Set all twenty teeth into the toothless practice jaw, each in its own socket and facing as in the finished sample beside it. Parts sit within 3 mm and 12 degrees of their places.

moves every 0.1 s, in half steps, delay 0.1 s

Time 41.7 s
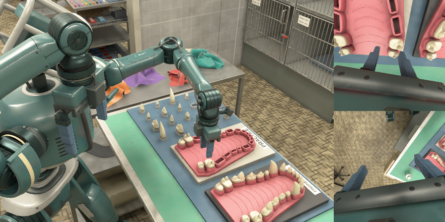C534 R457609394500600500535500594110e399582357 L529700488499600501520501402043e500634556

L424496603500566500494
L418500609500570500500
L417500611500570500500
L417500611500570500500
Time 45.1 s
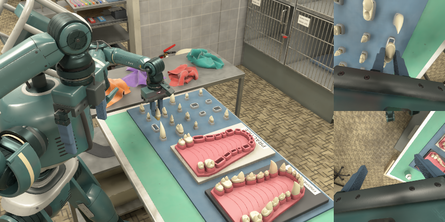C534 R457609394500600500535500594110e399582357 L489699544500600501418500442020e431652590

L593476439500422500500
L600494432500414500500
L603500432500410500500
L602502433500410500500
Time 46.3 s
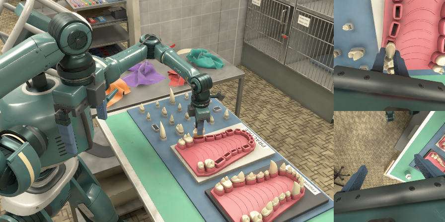C534 R457609394500600500535500594110e399582357 L528706519499600502518502402020e481640575

hold
L497504501
L497510501
L498516499
L500520500498498499500
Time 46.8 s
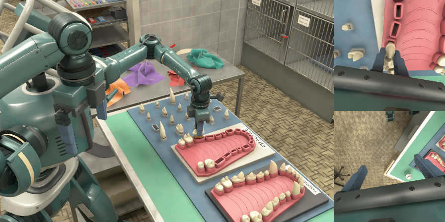C534 R457609394500600500535500594110e399582357 L528708519499600502518502402020e481641575

L500522500
L498522499500500500500
L498512499
hold
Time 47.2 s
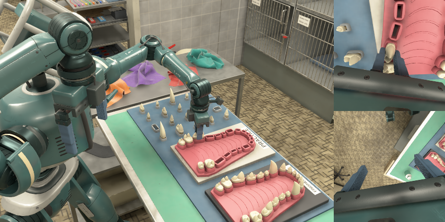C534 R457609394500600500535500594110e399582357 L528712519499600502518502402020e482641575

hold
L500504500500500500510
L500504500500500500507
hold
L500500500
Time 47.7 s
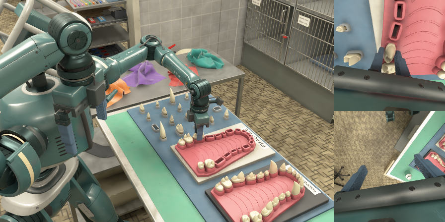C534 R457609394500600500535500594110e399582357 L528712519499600502518502402027e482642575

L498496499
L500488500
L499474502500502500511
L496448507500510500500
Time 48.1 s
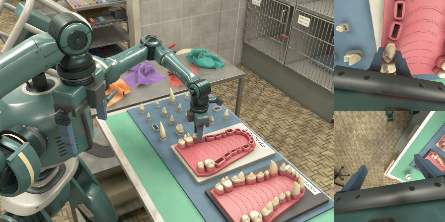C534 R457609394500600500535500594110e399582357 L528711519499600502518502402027e481641576

L489428512500522500500
L479434524500544500500
L468452537500566500500
L463476545500578500500
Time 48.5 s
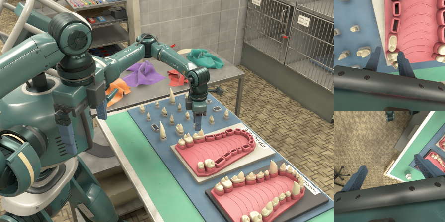C534 R457609394500600500535500594110e399582357 L525698523500600501495501400038e474641580

L460496546500584500500
L459520547502586501500
L460540546502584501500e440520522
L464562543502578501500e442520519
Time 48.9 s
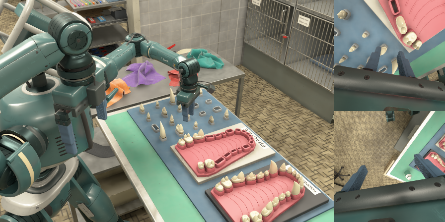C534 R457609394500600500535500594110e399582357 L516698533500600501439501421038e462644586

L469574539500568500500e451516513
L480560527500548500500e468508508
L487538516500526500500
L494518506500512500500
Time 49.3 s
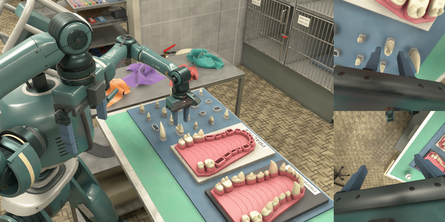C534 R457609394500600500535500594110e399582357 L510711540500600501412500453038e454646588

hold
hold
hold
L503510499502498501500
L503522499
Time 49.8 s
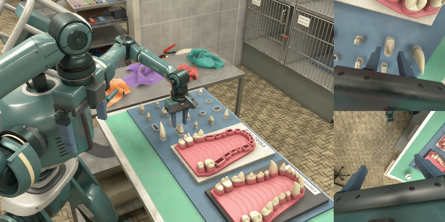C534 R457609394500600500535500594110e399582357 L510713540500600501410500456038e454646588

L503528499
L501524498
L500516500
L500508500500500500462
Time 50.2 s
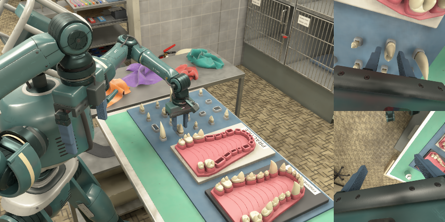C534 R457609394500600500535500594110e399582357 L510718540499600502411500455038e456646587

hold
hold
hold
hold
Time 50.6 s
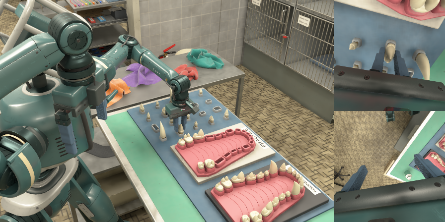C534 R457609394500600500535500594110e399582357 L510719540499600502411500455021e456646587

hold
L500498500
L500488500
L500474500
L501446498
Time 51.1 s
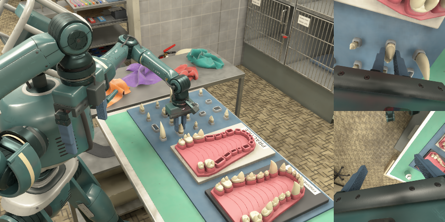C534 R457609394500600500535500594110e399582357 L510717540499600502411500455020e456646588

L503424495499496502500
L512414482499480502500
L523422462500462500500
L538448439500442500500
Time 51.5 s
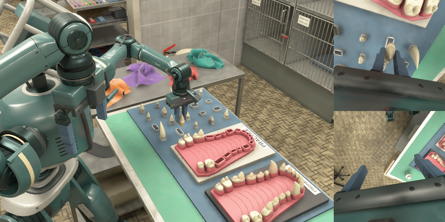C534 R457609394500600500535500594110e399582357 L512702537499600501415500447020e459645587

L546474423500426500500
L552492414500418500500
L556498412500414500500e593470444
L556500412498414499500
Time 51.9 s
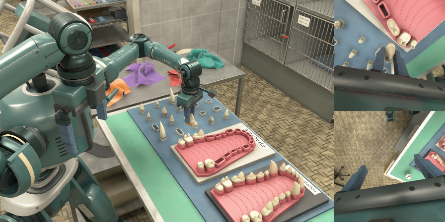C534 R457609394500600500535500594110e399582357 L522696521499600502454501411020e478640577

L558498413499412497500
L555502414500412500500
L555500414500414500500
L554502416500416500500
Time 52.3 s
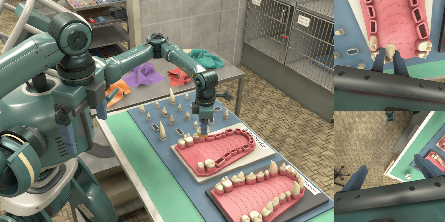C534 R457609394500600500535500594110e399582357 L534697503498600501516502401020e495636562

L550506421501420498500e554488423
L539526437501436498500e540496436
L529546457499454497500
L514548478498476499500
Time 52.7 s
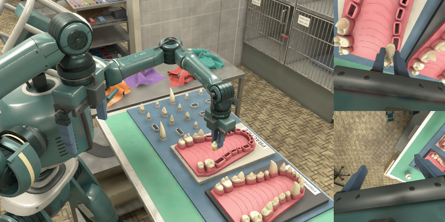C534 R457609394500600500535500594110e399582357 L543700488499600502562502422020e504636548

L504536493
L500518500
L499506502500500500500
hold
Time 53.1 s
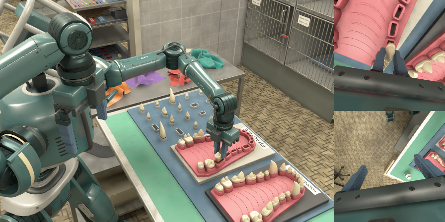C534 R457609394500600500535500594110e399582357 L545707486499600501568502426020e505638547

hold
L500504500
L500508500
L500516500
L500520500
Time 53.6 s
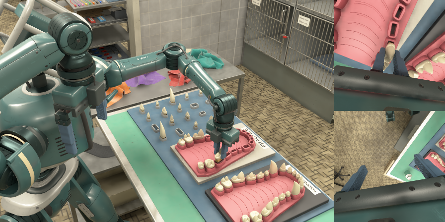C534 R457609394500600500535500594110e399582357 L545708486499600501567502426020e505638547

L500522500
L500518500
L500510500
L500504500
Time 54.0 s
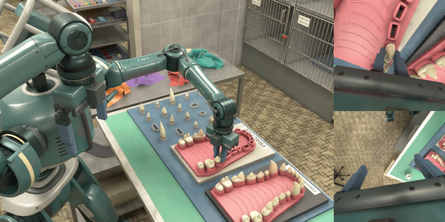C534 R457609394500600500535500594110e399582357 L545712486499600501567502426020e505640547

hold
hold
L500502500500500500510
L500502500500500500507
hold
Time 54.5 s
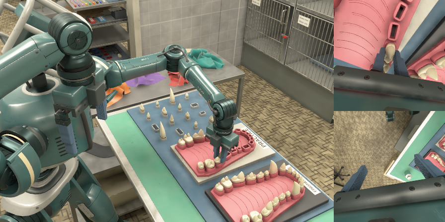C534 R457609394500600500535500594110e399582357 L544712486499600501567502426026e505640547

hold
L500494500
L500484500
L499462502
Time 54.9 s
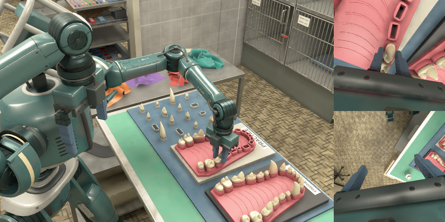C534 R457609394500600500535500594110e399582357 L544711486499600501567502426027e505639547

L499436502
L489422512500508500505
L473424533500520500500
L453442560500532500500
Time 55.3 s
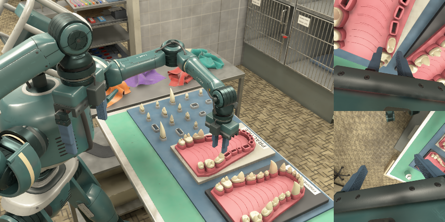C534 R457609394500600500535500594110e399582357 L542697489499600501563502422032e502635552

L433468583500546500500e438494586
L420488598500556500500
L414498604500560500500
L413500606500560500500
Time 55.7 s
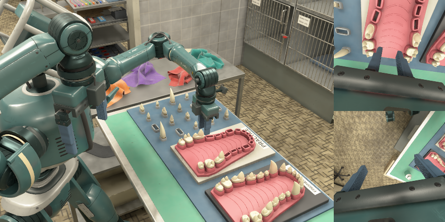C534 R457609394500600500535500594110e399582357 L527692508500600501530501405032e486636571

L414502604502560501500
L414502604502560501500
L415502607502560501500
L414500608502562501500e354554542
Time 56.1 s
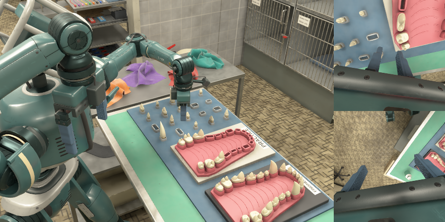C534 R457609394500600500535500594110e399582357 L509692530500600501487501401032e460645586

L412502607502562501500e348552526
L413506606499560502500e342532510
L414510608501560503500e339492496
L413524610502560501500e336472480
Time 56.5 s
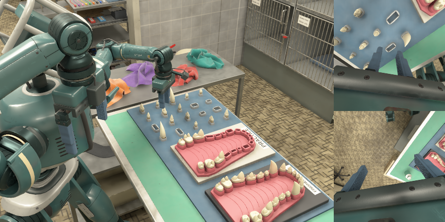C534 R457609394500600500535500594110e399582357 L490693552499600500446499416032e427651589

L413550610503560499500e348484461
L419570604503558499500e368498453
L427580596502554501500e398504454
L444572573502542501500e436494467
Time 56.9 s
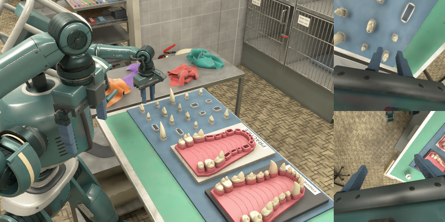C534 R457609394500600500535500594110e399582357 L473706574499600500417499445032e399649581

L466548544502526501500e468480483
L484524521503512499500e487476494
Le498486499
hold
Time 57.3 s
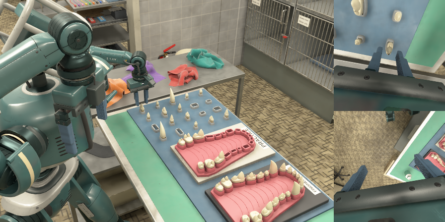C534 R457609394500600500535500594110e399582357 L468712580499600501411500455032e394646578

hold
L500500500
L500506500
L500518500499502502500e508490506
L500526500e512482508
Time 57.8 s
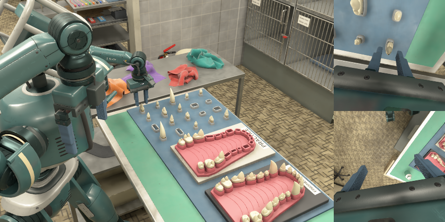C534 R457609394500600500535500594110e399582357 L468713580499600501411500455032e395645579

L502526501e511480509
L500520500e508486506
L500512500e505486503
L500506500500500500468e505484503
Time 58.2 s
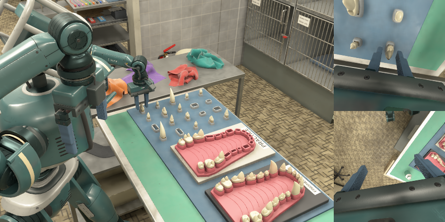C534 R457609394500600500535500594110e399582357 L468718580498600501410499456032e397642580

hold
hold
hold
hold
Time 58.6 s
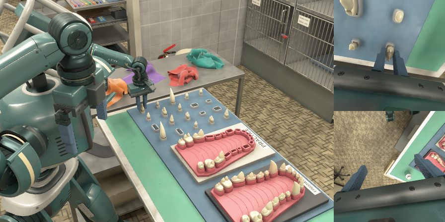C534 R457609394500600500535500594110e399582357 L468718580498600501410499456015e397640580

hold
L500494500
L500484500e498484499
L500464500e499466497
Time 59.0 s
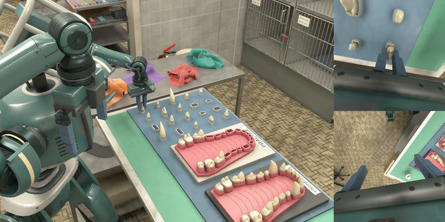C534 R457609394500600500535500594110e399582357 L468718580498600501410499456014e397639580

L501440498500498500500e494458494
L513422484500490500500e502466497
L530414465500478500500e522478507
L556412441497466501500e549488523
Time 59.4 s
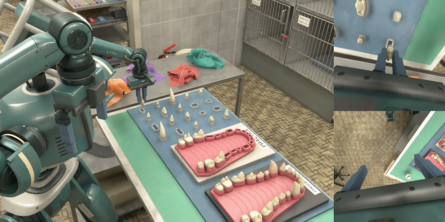C534 R457609394500600500535500594110e399582357 L470704578499600501413499451014e398632580

L578410419497452501500e585492538
L588418407499442502500
L594428402500440500500
L595448400498440499500
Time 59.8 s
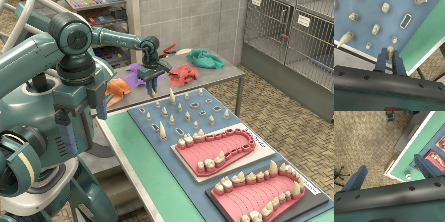C534 R457609394500600500535500594110e399582357 L486686562498600501435500424014e420630588

L596474398498438499500
L597492401500438500500
L597500401500438500500
L596500403498438499500
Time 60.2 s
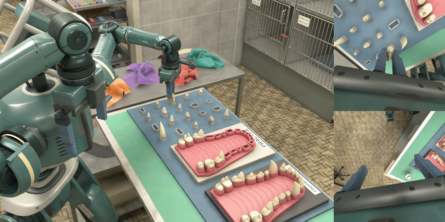C534 R457609394500600500535500594110e399582357 L506681541499600501473501404014e454636588

L595500404498438499500
L595510404501438498500e637554430
L596524403501438498500e620542421
L596546403501440498500e606534412
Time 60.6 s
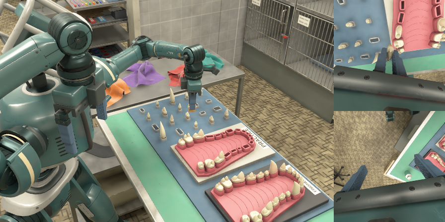C534 R457609394500600500535500594110e399582357 L526683521499600501518501402014e483647574

L593570403500440500500e590540408
L590584408501442498500
L581588417501446498500
L563574438501458498500
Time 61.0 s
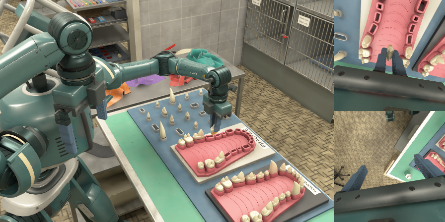C534 R457609394500600500535500594110e399582357 L545697501498600502557503418014e500656554

L539550463499476497500
L518526483499488497500
L505510496
hold
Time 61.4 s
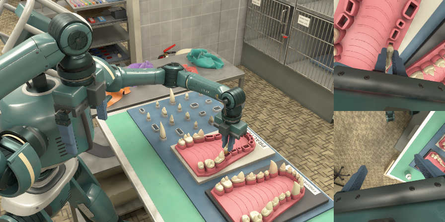C534 R457609394500600500535500594110e399582357 L552707494499600502570502429014e503659548

hold
hold
L502504501497502501500
L502510501
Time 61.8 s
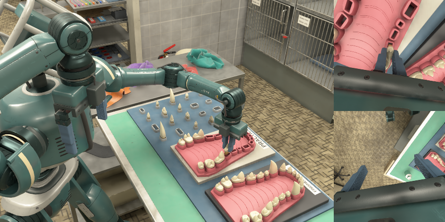C534 R457609394500600500535500594110e399582357 L552707494499600501570502428014e503659548

L501516503
L500520500
L500522500
L500522500
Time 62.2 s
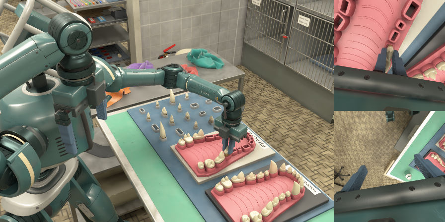C534 R457609394500600500535500594110e399582357 L553711494499600501570501428014e502661548

hold
L500504500
hold
hold
L500502500500502500510
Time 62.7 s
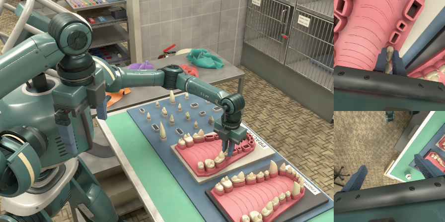C534 R457609394500600500535500594110e399582357 L552712494499600501570501428014e502661548

L500502500500502500507
L500500500500500500500
hold
L500494500
